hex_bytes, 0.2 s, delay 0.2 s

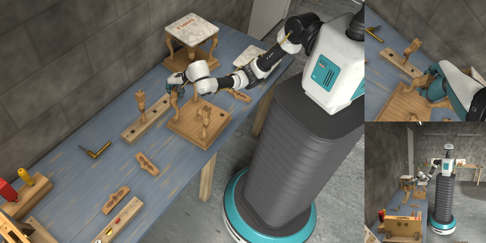R -30 1043 963, 0 100 2, -81 -1 58, 26, tips 16 27 124, 21 68 125, 4 68 126, -12 62 122, -28 63 110. Base. Camera 1268, 0 79 62, 100 0 0

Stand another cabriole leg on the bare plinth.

7FE803847800800800E267EA7FF80D800800800800800800800800800800800800800800800
